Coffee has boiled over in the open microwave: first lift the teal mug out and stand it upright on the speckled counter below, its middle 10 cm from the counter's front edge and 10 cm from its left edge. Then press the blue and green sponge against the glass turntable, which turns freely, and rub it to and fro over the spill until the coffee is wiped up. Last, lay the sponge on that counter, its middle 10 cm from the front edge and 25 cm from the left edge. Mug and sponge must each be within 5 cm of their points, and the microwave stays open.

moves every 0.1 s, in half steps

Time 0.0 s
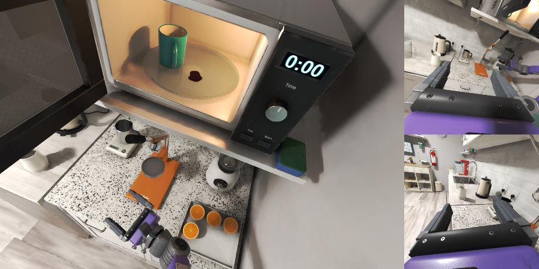C550 R462669305419507558552467578094e515624208 L364646232536508593592484465094e412624154

hold
R503490511496502498500
R508474524492506498500
R514456541488512498500
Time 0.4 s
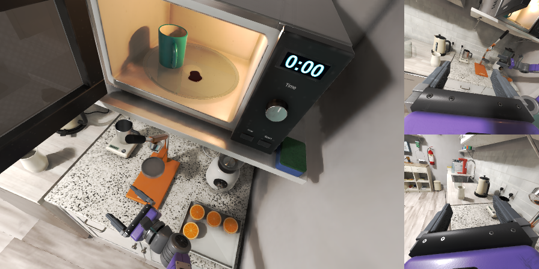C550 R463666308420510560554469578094e515624208 L364646232536508593592484465094e412624154

R521440554482516500500
R526426559479520500500
R531418557479524500500
R536412548480528503500
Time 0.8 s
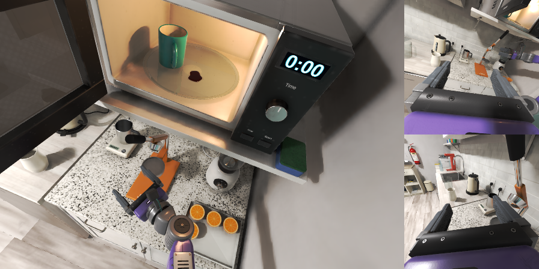C550 R469649320430520569566480572094e513624206 L364646232536508593592484465094e412624154

R541410538481530506500
R546412524485532510500
R548414512489534512500
R548418498494534515500e450496471
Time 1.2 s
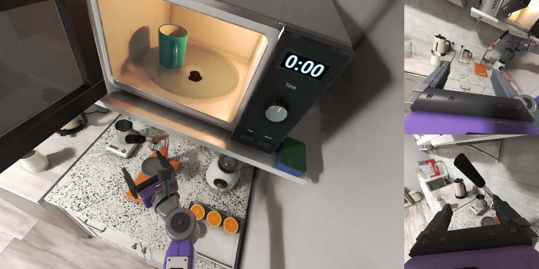C550 R477633325444523580581491559094e506622203 L364646232536508593592484465094e412624154

R551422489499534515500
R549432480503530515500
R546440477509528514500
R541452478511522508500
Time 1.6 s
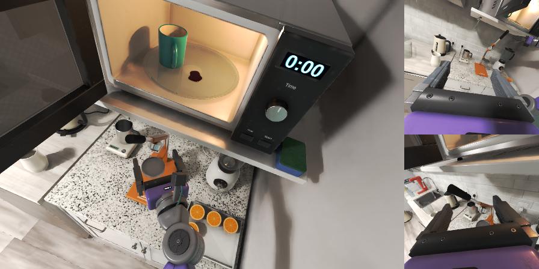C550 R489616321464515592593500537094e496623196 L364646232536508593592484465094e412623154

R530466482511516506500
R517482489507510504500
R506494497
hold
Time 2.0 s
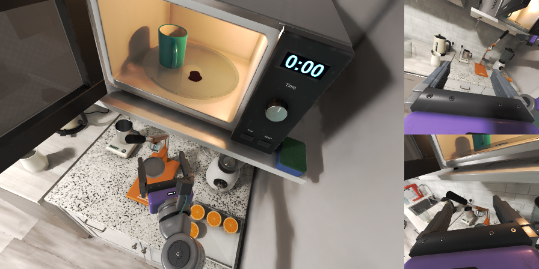C550 R492613319469511595595500531094e494624192 L364646232536508593592484465094e412623154

hold
hold
R498498499 L500496500
R500490500e501490498 L500488500e500490500
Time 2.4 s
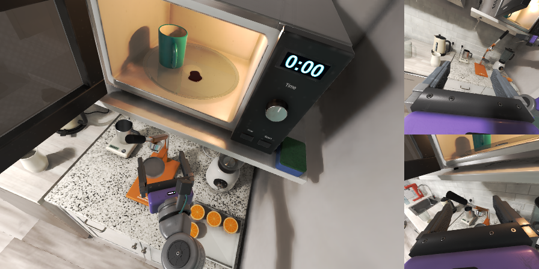C550 R492613319469511594595500531094e494624192 L364646232536508593592484465094e412623154

R500478500e503476499 L500478500e500476500
R500466500e503464499 L500468500e500464500
R500458500e500460500 L500460500e500460500
R500448500e496458503 L500450500e503458499
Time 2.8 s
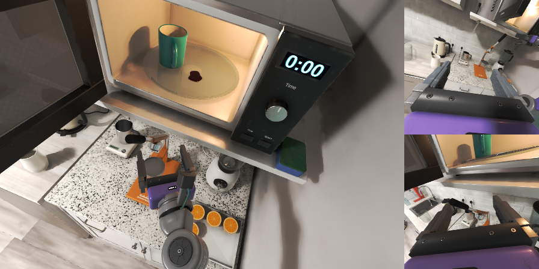C550 R492605319469511594595500531094e495617192 L364638232536508593592484465094e412617154

R500448500e495456504 L500446500e503458499
R500454500e497458501 L500452500e500458500
R500458500e500458500 L500458500e500458500
R500458500e500458500 L500460500e500458500
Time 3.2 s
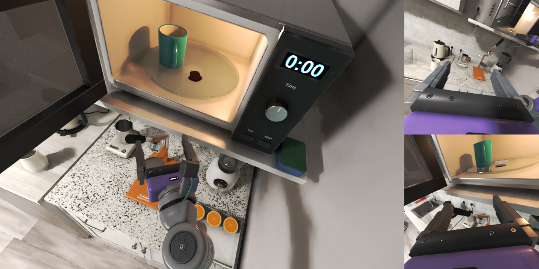C550 R492594319469511594595500531094e494608192 L364627232536508593592484465094e412608154

R500458500e500458500 L500458500e500458500
R500460500e501458498 L500460500e500458500
R500460500e501458498 L500460500e500458500
R500458500e500458500 L500458500e500458500
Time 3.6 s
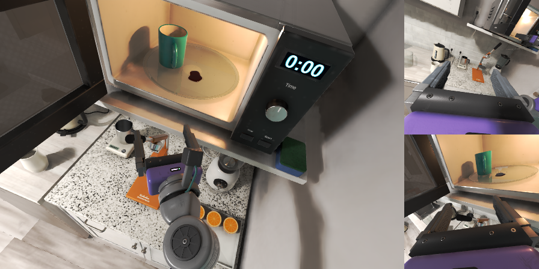C550 R492585319469511594595500531094e494599192 L364618232536508593592484465094e412599154

R500460500e500458500 L500460500e500458500
R500456500e500458500 L500456500e500458500
R500456500e500458500 L500458500e500458500
R500460500e500458500 L500460500e500458500
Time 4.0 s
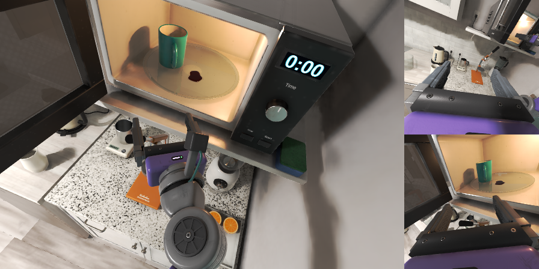C550 R492576319469511594595500531094e494590192 L364609232536508593592484465094e412590154

R500462500e501458498 L500460500e500458500
R500458500e501458498 L500458500e500458500
R500456500e500458500 L500456500e500458500
R500458500e500458500 L500460500e500458500
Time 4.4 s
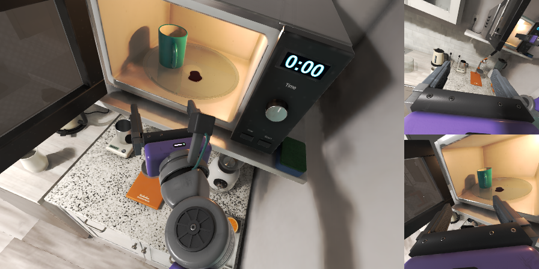C550 R492567319469511594595500531094e494581192 L364600232536508593592484465094e412580154

R500466500e504460497 L500466500e497458501
R500476500e505466496 L500476500e497464501
R500488500e504480497 L500488500e497480501
Re501494498
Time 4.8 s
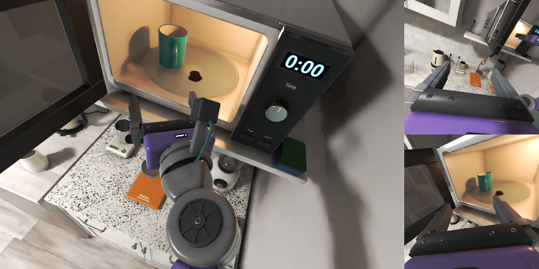C550 R492563319469511594595500531094e495574192 L364596232536508593592484465094e412573154

hold
hold
R503504520498498499500
R506510544496494498500
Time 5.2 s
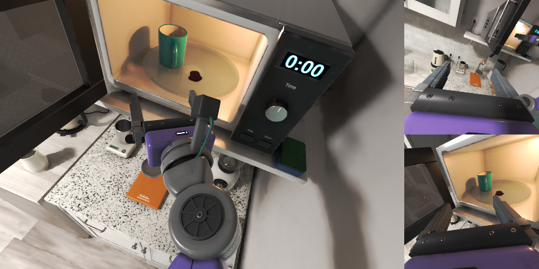C550 R492564321468512594595500532094e495573193 L364596232536508593592484465094e412573154

R511516569495492497500
R513520586494492499500
R513522595492492498500
R514522598493494496500
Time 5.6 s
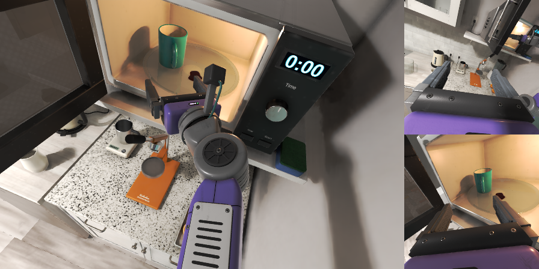C550 R495568340463518591592500538094e503570211 L364596232536508593592484465094e412573154

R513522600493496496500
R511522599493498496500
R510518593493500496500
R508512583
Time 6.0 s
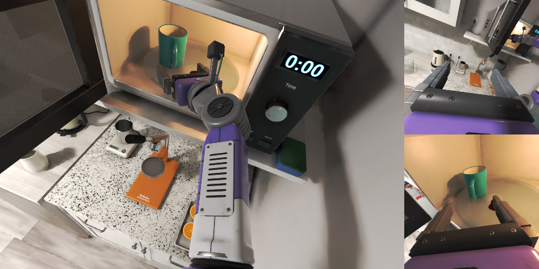C550 R497572360462524589592500540094e511573233 L364596232536508593592484465094e412573154

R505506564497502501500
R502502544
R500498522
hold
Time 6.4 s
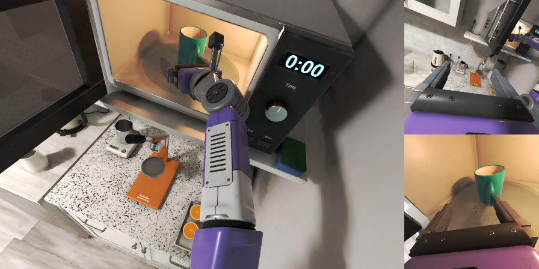C550 R498573369462524589592500539094e516577244 L364596232536508593592484465094e412573154

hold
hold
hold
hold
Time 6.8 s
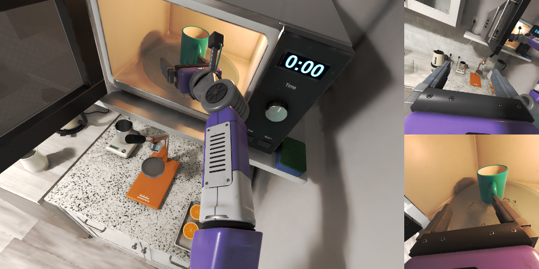C550 R498573369462524589592500539094e516577244 L364596232536508593592484465094e412573154

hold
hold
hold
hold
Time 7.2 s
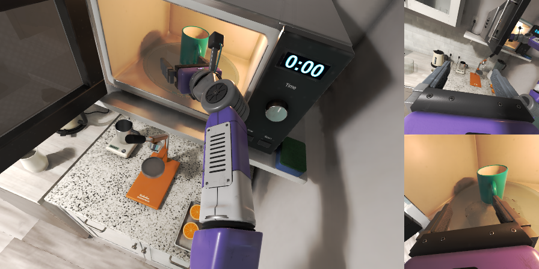C550 R498573369462524589592500539094e516577243 L364596232536508593592484465094e412573154

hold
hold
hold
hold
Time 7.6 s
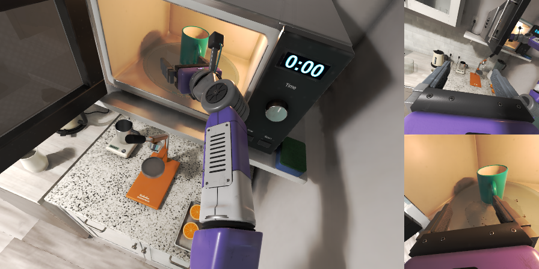C550 R498573369462524589592500539094e516577243 L364596232536508593592484465094e412573154

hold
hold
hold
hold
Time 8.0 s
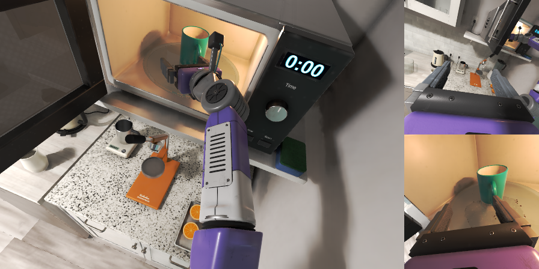C550 R498573369462524589592500539094e516577243 L364596232536508593592484465094e412573154

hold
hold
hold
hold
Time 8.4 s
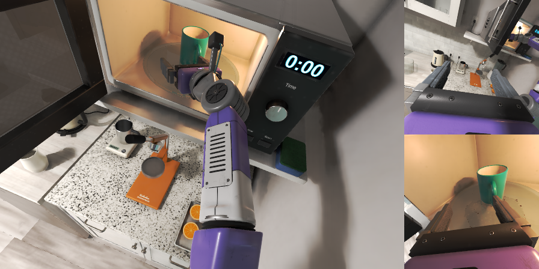C550 R498573369462524589592500539094e516577243 L364596232536508593592484465094e412573154

hold
R510500503500506500500
R521500507500514500500
R528500519500518500500
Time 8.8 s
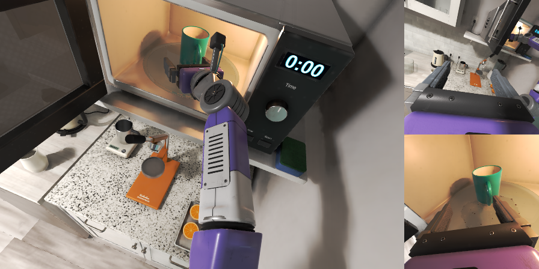C550 R501573370468524592594500533094e516577243 L364596232536508593592484465094e412573154

R531502532500520500500
R530504545500522500500
R526502554500520500500
R514502555500512500500
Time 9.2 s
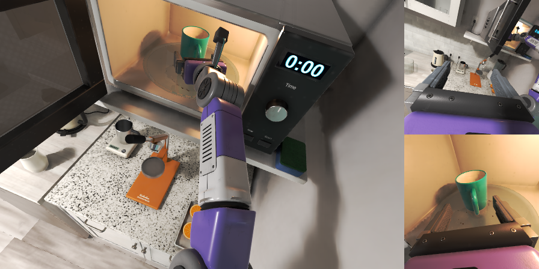C550 R506574380481525595598500519094e516580250 L364596232536508593592484465094e412573154

R503502551501506498500
R495502547
R492502545
R491502543
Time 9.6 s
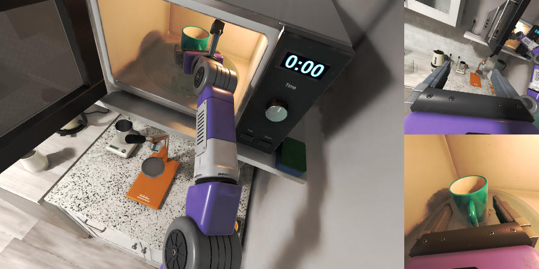C550 R505574390483525595598500518094e514586263 L364596232536508593592484465094e412573154

R494502537
R498500521
hold
hold
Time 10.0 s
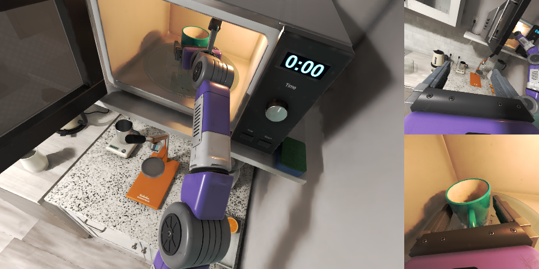C550 R505574394483524595598500518094e512590269 L364596232536508593592484465094e412573154

R498500499500500500460
R499500502500500500460
R499500502500500500460
hold
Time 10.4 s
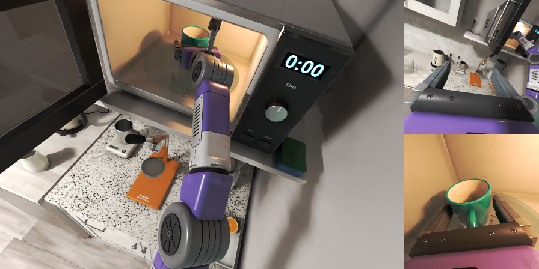C550 R505574394483524595598500518086e512590269 L364596232536508593592484465094e412573154

R501500498
R501500498500500500460
R500500500500500500490
R500500500500500500490
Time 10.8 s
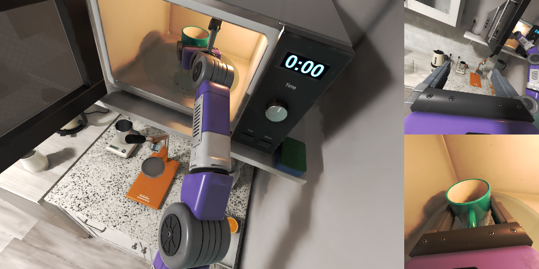C550 R505574394483524595598500518077e512590269 L364596232536508593592484465094e412573154

R500500500500500500490
hold
hold
hold
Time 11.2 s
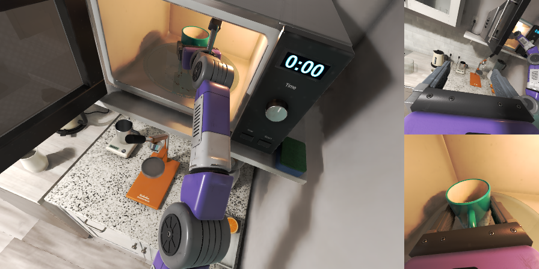C550 R505574394483524595598500518077e512590269 L364596232536508593592484465094e412573154

hold
hold
hold
hold
